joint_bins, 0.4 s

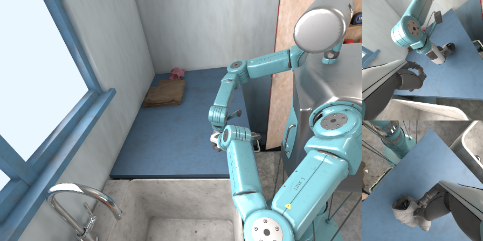R joints 83 6 -97 89 72 -98 -15, 408 -72 902, 14 -80 -58, -10 57 -82, 3, tips 16 31 126, 22 49 125, 5 49 124. L joints 65 60 -68 140 54 -63 35, 383 137 990, 5 -5 -100, -71 70 -7, 0, tips 33 -78 95, 29 -110 121, 5 -40 64. Torso joints 326. Base. Camera 248 707 1634, 34 -72 -61, -94 -30 -17

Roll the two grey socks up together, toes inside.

127 127 127 127 127 129 127 0 128 128 128 128 128 128 128 128 128 128 128 128 128 128 128 128 0 128 128 128 128 128 128 128 128 128 128 128 128 128
